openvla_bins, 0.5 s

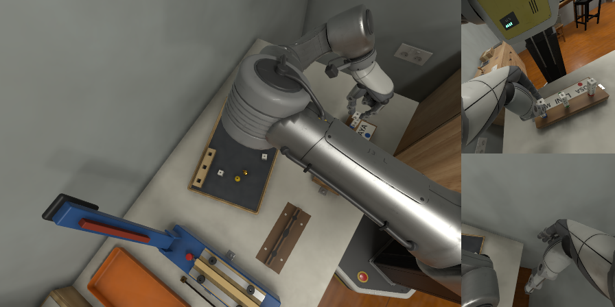R 226 -401 456, 13 34 93, -63 -70 34, 104, tips 9 -10 133, 25 112 135, 7 113 135, -11 113 131. L 350 -111 654, 6 45 89, -85 -45 28, 4, tips 16 -35 134, 17 -63 136, 7 -48 69, -11 -45 62. Camera 778, -13 -34 -93

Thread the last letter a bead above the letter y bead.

128 128 128 128 128 128 255 128 128 128 128 128 128 128 128 128 128 128 128 150 117 138 129 129 131 0 128 128 128 128 128 128 128 128 128 128 128 128
